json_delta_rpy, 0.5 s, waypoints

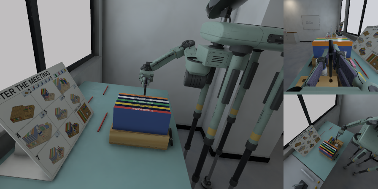R 498 68 958, -3 100 0, 100 3 0, 9. Base. Camera 491 919 1269, 2 -91 -41, -99 -7 10

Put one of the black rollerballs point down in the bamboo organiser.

{"arm": {"position": {"x": 0.1, "y": -2.0, "z": -16.0}, "rotation": {"roll": 0.0, "pitch": 0.0, "yaw": 0.1}, "grip": 0.06}, "base": {"forward": -0.1, "left": 0.0, "turn_left": 0.0}}
